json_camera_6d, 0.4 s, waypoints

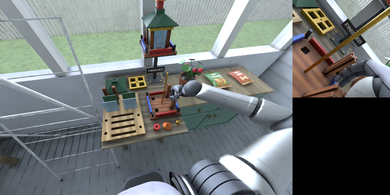R 169 -1 650, 0 62 78, -17 -77 61, 30, tips 13 19 104, 19 61 105, 6 61 105, -8 34 52. Base. Head -15 51. Camera 1440, 0 -63 -78
{"arm": {"position": [0.169, -0.001, 0.650], "rotation": [-0.986, 0.128, -0.105, -0.166, -0.773, 0.612], "gripper": 0.030, "thumb": [0.013, 0.019, 0.104], "index": [0.019, 0.061, 0.105], "middle": [0.006, 0.061, 0.105], "ring": [-0.008, 0.034, 0.052]}, "base": [0.000, 0.000, 0.000], "head": [-0.269, 0.890]}

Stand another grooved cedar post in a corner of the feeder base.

{"arm": {"position": [0.169, -0.015, 0.632], "rotation": [-0.986, 0.128, -0.106, -0.166, -0.774, 0.612], "gripper": 0.037, "thumb": [0.013, 0.012, 0.105], "index": [0.020, 0.061, 0.105], "middle": [0.006, 0.061, 0.105], "ring": [-0.008, 0.034, 0.055]}, "base": [0.000, 0.000, 0.000], "head": [-0.268, 0.890]}
